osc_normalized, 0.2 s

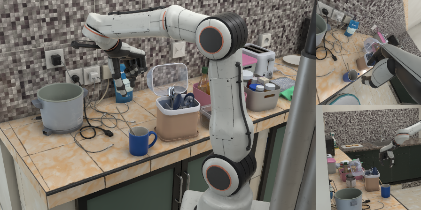R 439 -348 292, -18 -4 -98, -16 -98 7, 30, tips 22 31 177, 21 102 178, 9 62 105, -14 57 94, -30 56 85. Camera 98 855 836, 17 -88 -44, -98 -20 3

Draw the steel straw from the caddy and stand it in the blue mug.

[-0.011, 0.007, 0.016, 0.000, 0.000, 0.000, 0.56, 0.000, 0.000, 0.000, 0.000, 0.000, 0.000, 0.000, 0.000, 0.000, 0.000, 0.000, 0.000, 0.000, 0.000, 0.000]
